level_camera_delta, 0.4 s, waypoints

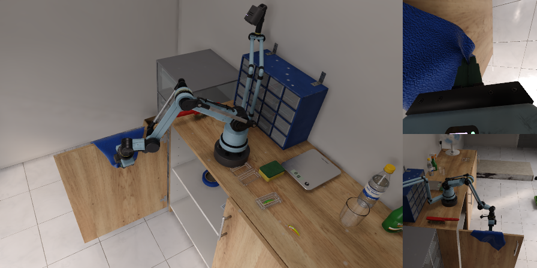R -280 1044 945, -22 91 36, 47 42 -77, 5. Camera 1751, 5 66 75, 100 -8 0

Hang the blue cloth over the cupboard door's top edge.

R500502502500500500556
